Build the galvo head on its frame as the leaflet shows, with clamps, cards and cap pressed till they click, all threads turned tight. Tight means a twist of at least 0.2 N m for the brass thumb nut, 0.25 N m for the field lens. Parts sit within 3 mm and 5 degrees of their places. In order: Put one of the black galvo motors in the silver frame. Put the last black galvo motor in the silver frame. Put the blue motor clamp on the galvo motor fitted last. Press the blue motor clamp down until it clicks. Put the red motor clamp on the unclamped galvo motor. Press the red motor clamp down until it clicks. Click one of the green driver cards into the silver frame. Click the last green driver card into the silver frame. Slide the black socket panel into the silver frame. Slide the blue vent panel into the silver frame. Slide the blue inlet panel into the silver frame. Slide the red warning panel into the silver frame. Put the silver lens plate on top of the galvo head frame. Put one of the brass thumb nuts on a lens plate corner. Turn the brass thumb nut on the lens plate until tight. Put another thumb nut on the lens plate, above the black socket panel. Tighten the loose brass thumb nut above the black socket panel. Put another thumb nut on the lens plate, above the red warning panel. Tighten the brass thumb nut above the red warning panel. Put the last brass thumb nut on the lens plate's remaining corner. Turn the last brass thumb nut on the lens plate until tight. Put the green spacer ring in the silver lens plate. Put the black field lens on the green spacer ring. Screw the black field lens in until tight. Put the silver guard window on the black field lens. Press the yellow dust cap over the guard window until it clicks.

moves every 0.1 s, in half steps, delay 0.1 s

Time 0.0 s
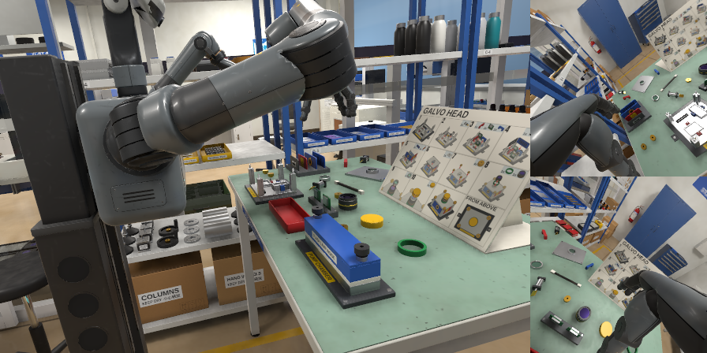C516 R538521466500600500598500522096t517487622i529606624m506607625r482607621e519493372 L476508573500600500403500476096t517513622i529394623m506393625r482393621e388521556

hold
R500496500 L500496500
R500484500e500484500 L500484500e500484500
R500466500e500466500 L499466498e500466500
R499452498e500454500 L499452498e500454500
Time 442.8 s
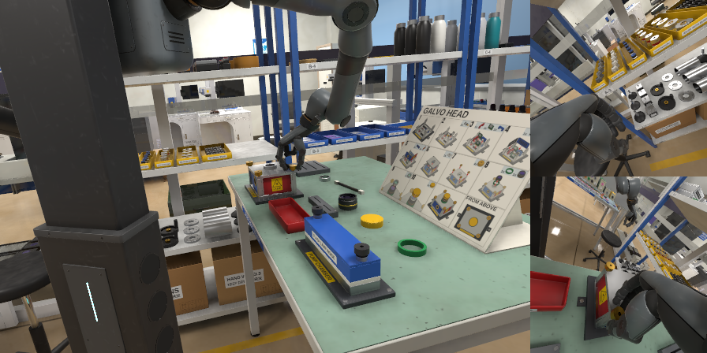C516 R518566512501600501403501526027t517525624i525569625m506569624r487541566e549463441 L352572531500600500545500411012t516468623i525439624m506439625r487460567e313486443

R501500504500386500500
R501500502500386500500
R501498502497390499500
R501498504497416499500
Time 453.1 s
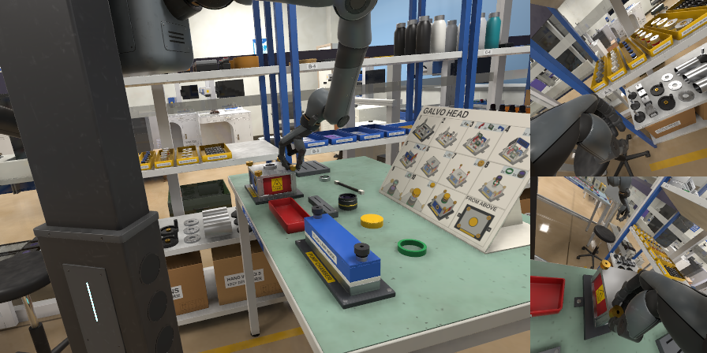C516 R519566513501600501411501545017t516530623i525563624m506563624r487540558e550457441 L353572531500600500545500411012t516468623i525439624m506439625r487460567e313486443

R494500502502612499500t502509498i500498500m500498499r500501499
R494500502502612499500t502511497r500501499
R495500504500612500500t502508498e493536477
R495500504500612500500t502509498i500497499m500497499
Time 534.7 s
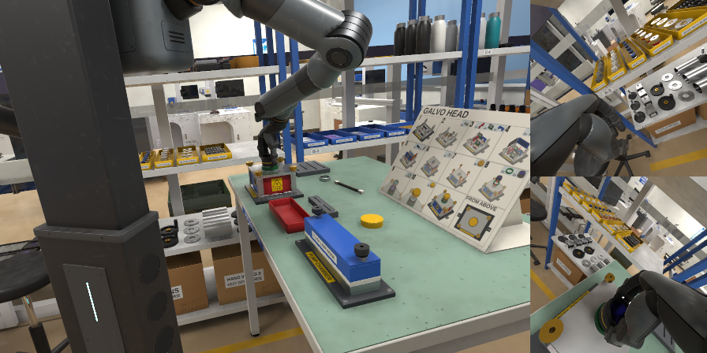C516 R500561527500600500460500591046t516514624i526577625m506577624r486543557e540485425 L353572531500600500545500411012t516468623i525439624m506439625r487460567e313486443

R503498503501614497500t504515498i500495499m500493498
R505498503501616496500t505513499m500493499
R504498501501598497500
R499498503502570499500t508515499
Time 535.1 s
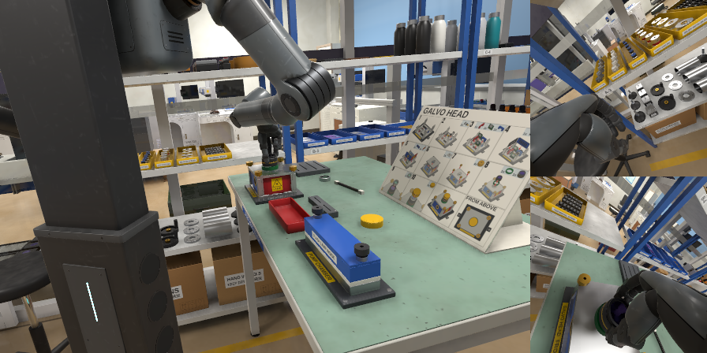C516 R500561527500600500543500590046t513514623i526577624m506577624r486543557e517508418 L352572531500600500545500411012t516468623i525439624m506439625r487460567e313486443

R502500499499540498500t505515498m500492498
R502500499499516498500
R502500499
Rt505516498i499493499
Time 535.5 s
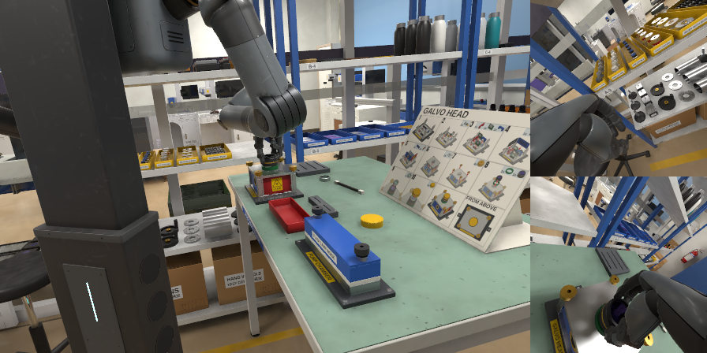C516 R500561528500600500570500571046t516514624i526577624m506577625r486543557e506514421 L352572531500600500545500411012t516468623i525439624m506439625r487460567e313486443

Rt505517497i499492499m500492498
Rt504518497
R501500502
hold
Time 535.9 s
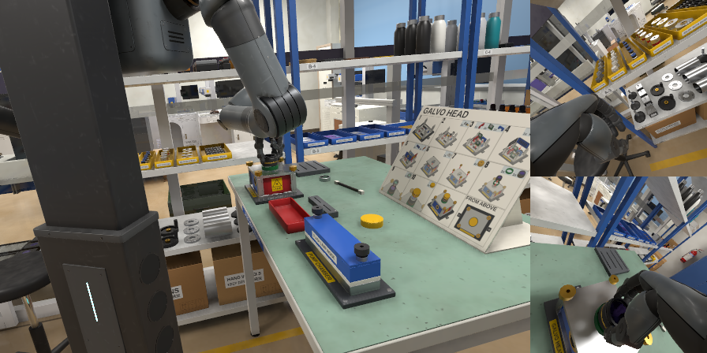C516 R500561527500600500570500571046t517514624i526577624m506577624r486543557e506514421 L352572531500600500545500411012t516468623i525439624m506439625r487460567e313486443

R503500503
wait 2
R501500502500504500500e504500505
R501500502500506500500t505531493i499486498m500487496r500499501
R501500502500508500500t507549482i498477494m500478492
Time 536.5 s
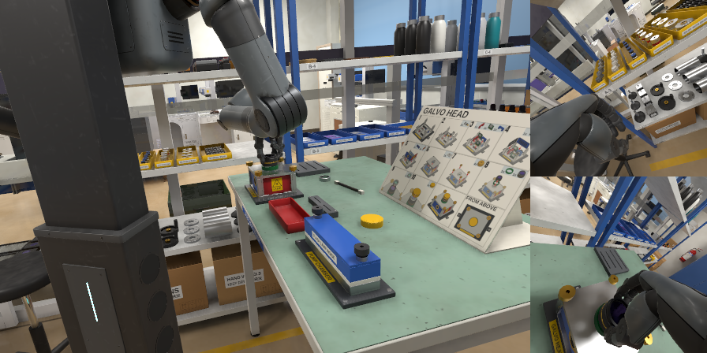C516 R500561527500600500571500570046t516514623i526577624m506576624r486543557e507514422 L352572531500600500545500411012t516468623i525439624m506439625r487460567e313486443

R501500502500512500500t509557475i498472492m500474490
R503500501500522500500m500474490r500501499
R503500501500534500500t512556474i498471491m500472489
R504500501499548498500
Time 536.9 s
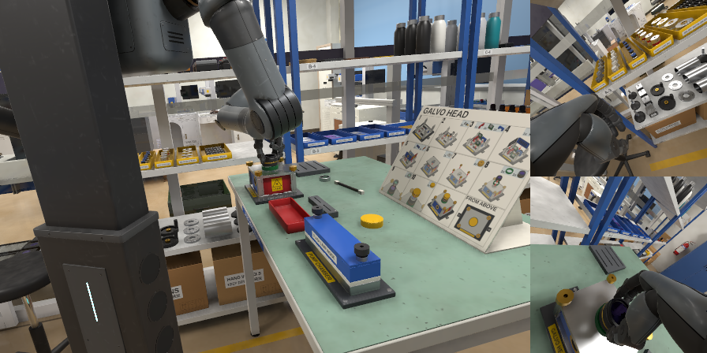C516 R500561528500600500579500562044t512516623i526575624m506576624r486543557e504515423 L352572531500600500545500411012t516468623i525439624m506439625r487460567e313487443

R504500501499556498500
R504500499500554500500
R504500499500544500500t516556474i498472492
R504500499499528498500
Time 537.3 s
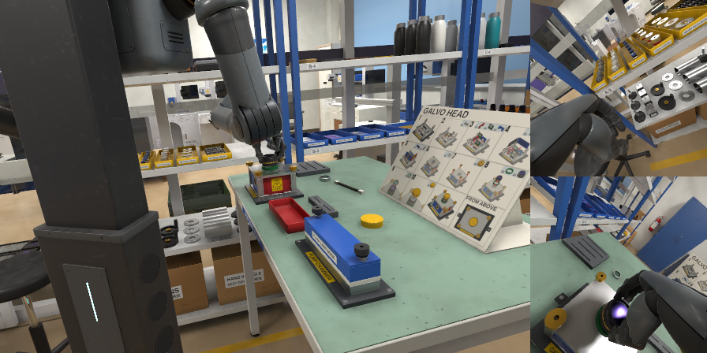C516 R500561528500600501594500535043t510516623i526575624m506576624r486543557e494518430 L352572531500600500545500411012t516468623i525439624m506439625r487460567e313487443

Rt519557473e496500514
hold
R503500497
Rt517546484i498479495m500478493
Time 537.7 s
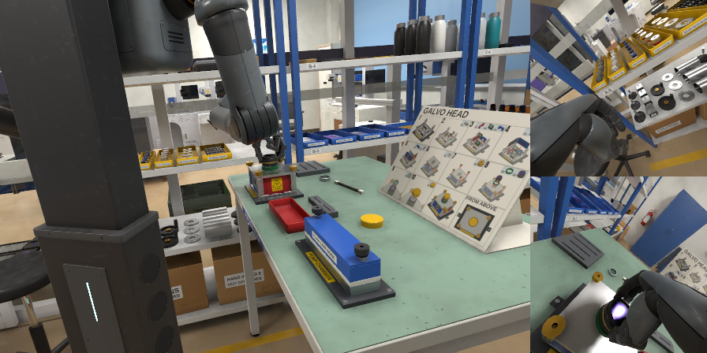C516 R500561528501600501597499525043t509516623i526575624m506576624r486543557e493519432 L352572531500600500545500411012t516468623i525439624m506439625r487460567e313486443

Rt506517498i499493499m500492498
Rt500499500i500501500m500501500
Ri500501500
Rt500499500i500502500m500502500
Rt500499499i500502500m500503500
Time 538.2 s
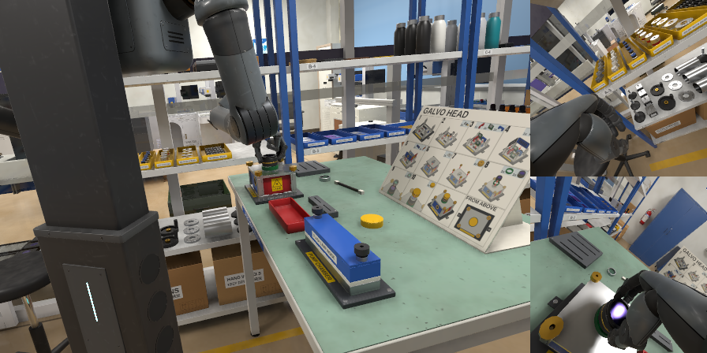C516 R500561528501600500597499523048t509512623i526577625m506578625r486543557e492519432 L352572531500600500545500411012t516468623i525439624m506439625r487460567e313486443

Rt501496499i501505500m500506500r500499501
Rt505491500i501510500m500510500r500499505
Rt507493501i501510500m500509500r500497507
Rt506497501i501505500m500505500r500498507
